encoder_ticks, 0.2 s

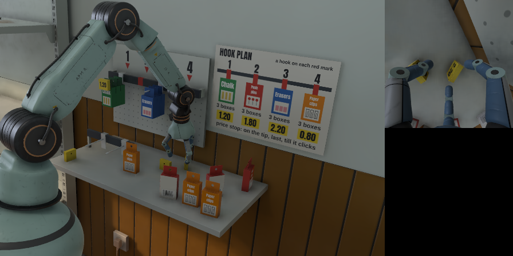R joints 14 30 102 16 30 36, 525 -104 55, 21 6 -98, 47 -88 5, 70, tips 0 -43 146, 37 21 147, -37 22 146. Torso joints 280. Base. Camera -575 -799 626, 81 48 -34, 53 -85 6
2204,2392,3209,2227,2392,2453,70,0,-43,146,37,21,147,-37,22,146,280,0,0,2048

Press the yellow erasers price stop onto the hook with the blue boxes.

2201,2410,3207,2235,2376,2447,70,0,-43,146,37,21,147,-37,22,146,280,0,0,2048
